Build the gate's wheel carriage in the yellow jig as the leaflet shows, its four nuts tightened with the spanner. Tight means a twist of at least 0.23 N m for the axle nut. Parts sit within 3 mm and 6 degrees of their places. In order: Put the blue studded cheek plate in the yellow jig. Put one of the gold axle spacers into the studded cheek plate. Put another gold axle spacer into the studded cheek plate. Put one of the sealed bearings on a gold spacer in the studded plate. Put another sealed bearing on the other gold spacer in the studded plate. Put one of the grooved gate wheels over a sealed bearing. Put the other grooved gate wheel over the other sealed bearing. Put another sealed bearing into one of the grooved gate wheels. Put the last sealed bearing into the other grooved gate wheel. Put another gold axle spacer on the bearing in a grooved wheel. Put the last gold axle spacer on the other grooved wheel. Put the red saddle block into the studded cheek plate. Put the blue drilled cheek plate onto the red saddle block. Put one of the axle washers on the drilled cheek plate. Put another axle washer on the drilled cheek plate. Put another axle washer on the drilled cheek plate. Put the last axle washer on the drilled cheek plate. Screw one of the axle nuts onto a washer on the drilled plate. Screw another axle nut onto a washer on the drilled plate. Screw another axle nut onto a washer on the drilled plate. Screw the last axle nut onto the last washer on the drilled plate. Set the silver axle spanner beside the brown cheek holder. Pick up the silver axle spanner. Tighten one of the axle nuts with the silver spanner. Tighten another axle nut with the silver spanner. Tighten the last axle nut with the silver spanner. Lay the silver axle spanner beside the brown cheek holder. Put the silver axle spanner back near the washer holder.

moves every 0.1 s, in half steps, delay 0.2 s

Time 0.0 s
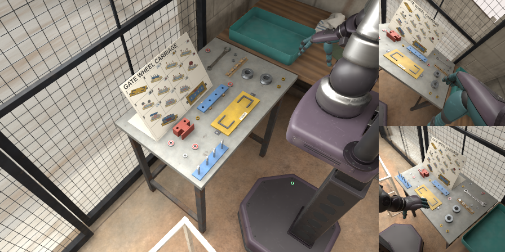C554 R612696469500600500423500563096t515488623i521606624m504606625r487607622l472604602e623565420

hold
B502496500
B505486499
B511473497
R503502507 B516461496
B519452496
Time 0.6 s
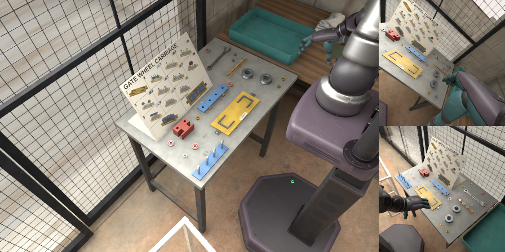C554 R613696472500600500423500563096t515488623i521606624m504606625r487607622l472604602e624565422

B521446496
B522445495
B521447495
B519452496
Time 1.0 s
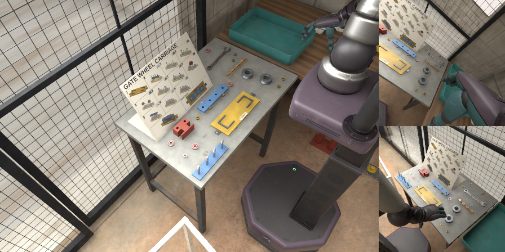C554 R621696495500600500424500564096t515488623i521606624m504606625r487607622l472604602e631565443

B516461497
B511472497
B505486498
hold
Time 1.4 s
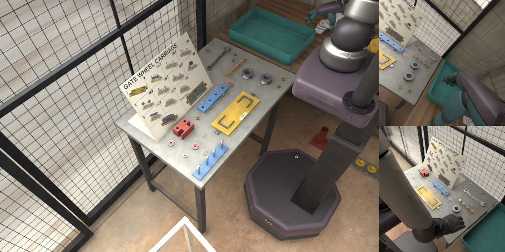C554 R629697516500600499424500565096t515488623i521606624m504606625r487607622l472604602e638565464

hold
hold
hold
hold
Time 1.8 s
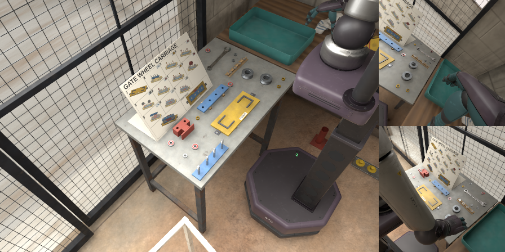C554 R630696516500600500424500566096t515488623i521606624m504606625r487607622l472604602e640565467

hold
hold
hold
Rm500499500
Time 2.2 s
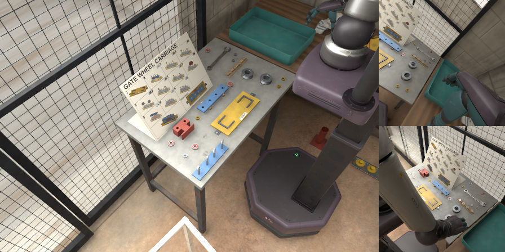C554 R630696517500600500424500566096t515488623i521606624m504606625r487607622l472604602e640565468

Ri498500500m500485500r500492501l500499501
Ri496500500m500453485r500462496l502480507
Ri495500500m501445465r502437471l505448498
Rm502458453r502447450l507438471
Ri498500500m502483464r502474452l505459452
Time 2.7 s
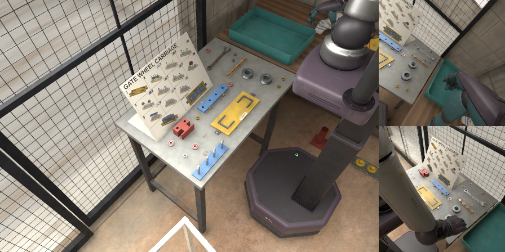C554 R630696517500600500424500566093t515488623i519606624m504586624r487593623l472599605e640565468

Rm501495483r501496473l502486462
Rm501499495l500500483
hold
R491502494498492500500t500511501i500489501m500500499r500500498l501501497
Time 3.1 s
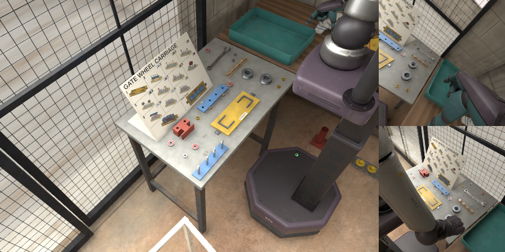C554 R630696517500600500424500566072t515488623i516605624m506544575r490540568l478538563e640565468

R478508486494480501500r500500499
R463512477491468505500t500514501i500487501
R454514472489460506500t500513501i500488501m500500499r500500499l500500499
R449516467489456506500t500504500i500496500m500499500r500499500l500500501
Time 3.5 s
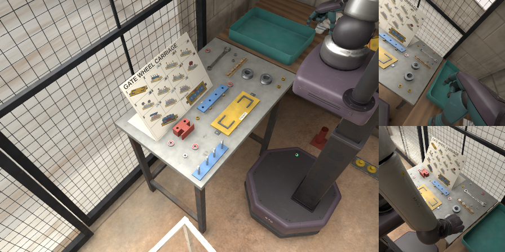C554 R628697515500600498420501560056t515498624i516595625m506544574r490540566l479539560e640565468

R447516467489454506500t500514500i500486500m500500499r500500499l500500499
R445518464488454508500t500498499i500503499m500500501r500500501l500500501
R444518462488454508500
R440520457488454510500e505522543
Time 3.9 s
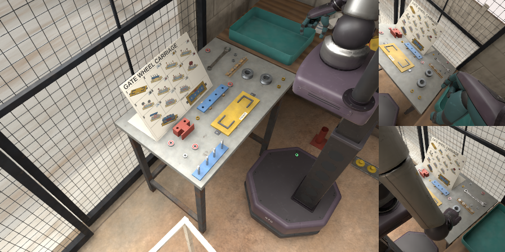C554 R619700510498600491407501537038t515510625i515582626m506543574r490540566l479539559e640567474

R437522453490454510500
R432524448492456511500t500499500
R425528440494456511500l500500499
R416532431494456511500e493532556
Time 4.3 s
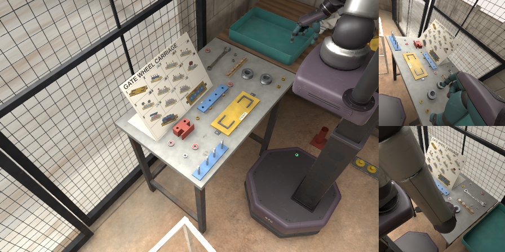C554 R608704502496599483401498511047t515505624i515589625m506543575r490540567l479539560e640571481

R410534420496456510500e492538559
R407536413499460508500
R406536409503466507500
R407538405505472507500
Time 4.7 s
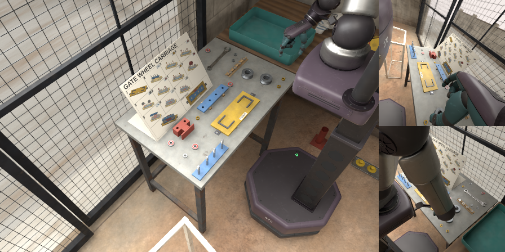C554 R594709490495598479402492485048t515504624i515589625m506543575r490540567l478539559e639576491

R409538403507478505500e509578577
R415538406508482503500e526602584
R421534413508484503500e540626586
R429530419506484501500
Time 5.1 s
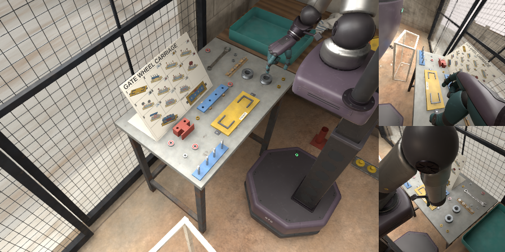C554 R577716474495598481406489468047t515504624i516590625m506543575r490540567l478539559e636586503

R433528419506484501500e555696580
R430528421506484501500e532718572
R424528422508486503500e491718561
R417532417508486503500
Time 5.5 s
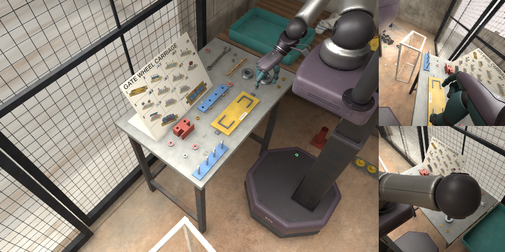C554 R565722459497599484410490458048t515504624i516590625m506543575r490540567l478539559e643611518

R412536408508484501500
R409538403508482501500
R409540401508480501500
R409540401508482501500
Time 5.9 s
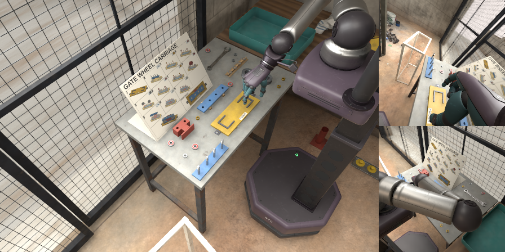C554 R551728445497599488414491449048t515504624i516590625m506543575r490540567l478539559e635647527

R411540402508482499500
R412538400508482499500
R412538400508480501500
R411538402506480501500e341520432
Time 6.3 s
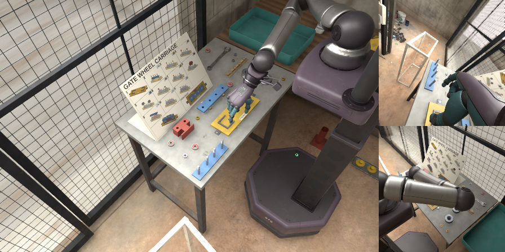C554 R535735429499600492421494439048t515504624i516590625m506543575r490540567l478539559e606667525

R411538402506480501500e347504423
R411538402506480501500e356496414
R417534407506482501500e377502410
R427530418506484501500
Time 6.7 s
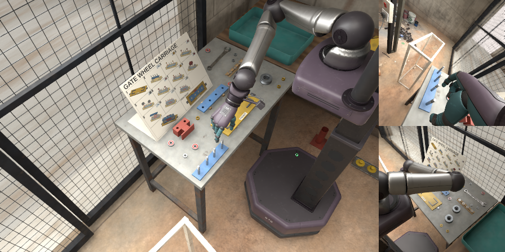C554 R519742412500600497428498430048t515504624i516590625m506543575r490540567l478539559e578671514

R444522438504488501500
R469512466
R488504486
hold
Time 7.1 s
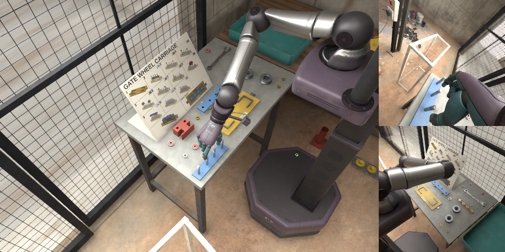C554 R507748398501600500435501424047t515504624i516590625m506543575r490540567l478539559e559671499

R502498500
hold
hold
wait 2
R504496501
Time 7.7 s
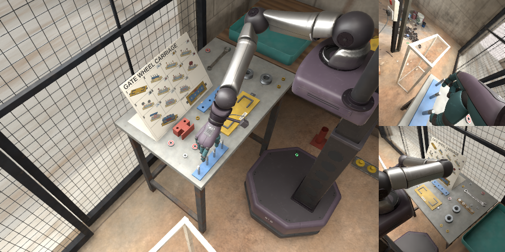C554 R506748397500600500436500424047t515504624i516590625m506543575r490540567l478539559e557671497

hold
R504498501
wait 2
R505522505
R507546507
R507556509
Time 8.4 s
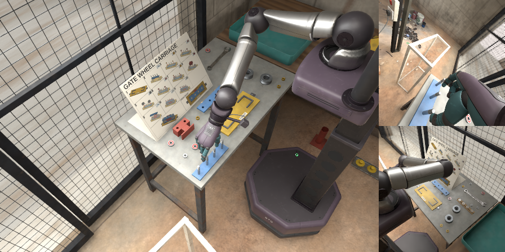C554 R506748398500600500436500424047t515504624i516590625m506543575r490540567l478539559e557671498

R505550507
R504536503
R504526501t500507500i500492500
R502516498t500503501i500496501r500500499
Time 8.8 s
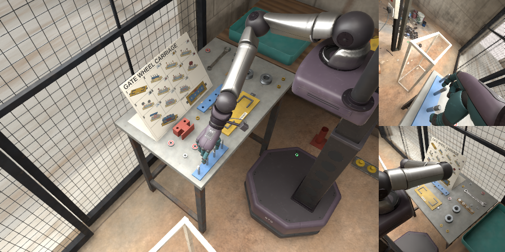C554 R506756399500600500436500424047t515504624i516590625m506543575r490540567l478539559e558675497

Rt500509500i500490500m500500498r500500498l501500499
Rt501516499i501484499m500500497r500500497l501500497
Rt501521497i501479497m500500497r500500497
Rm500500497r500500497l501500497
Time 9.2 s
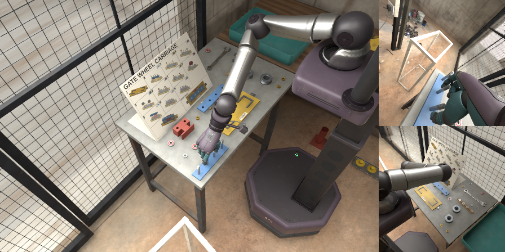C554 R506760399500600500435500424040t515509625i515583626m506543574r490540566l478539559e559677496

Rt501521497i501479497m500500497r500500497
Rm500500497r500500497l501501498
Rm500500497r500500497l500500498
Rm500500497l500500498
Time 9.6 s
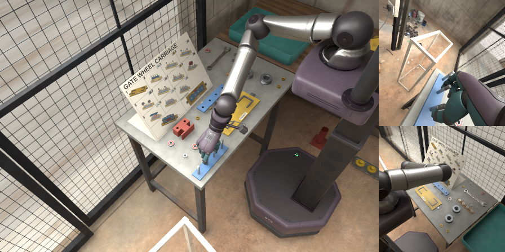C554 R506760399500600500435500424034t515513624i515580625m506544570r490540562l479539555e559677496

R504494501m500500497r500501497l500500498
R506486503
R507474507m500500497l500501499e508494512
R511460518e514484523
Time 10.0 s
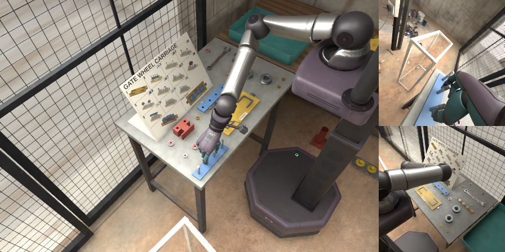C554 R507759399501600500436500424035t515512624i514580625m506544567r490540558l479540553e559677496

R519448534500502502500m500500497r499501499l500501499e522470536
R531446556e536460553
R541458578
R552472596m500501499r500501499l500501499
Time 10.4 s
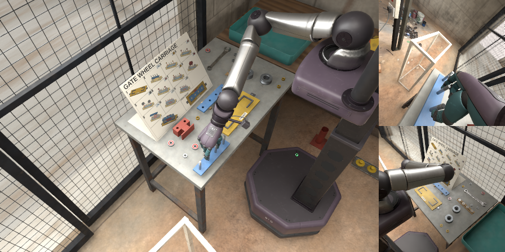C554 R508754402500600500435500424035t515512624i514579625m507544564r490541557l479541552e561675500

R559486607
R564494614
R565500617
R565500619
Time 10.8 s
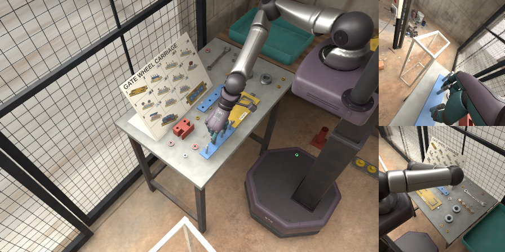C554 R517750419499600500435500424035t515512624i514579625m507545563r490542556l478542551e572667512

R565500619
R563500616
R562500612
R556500601
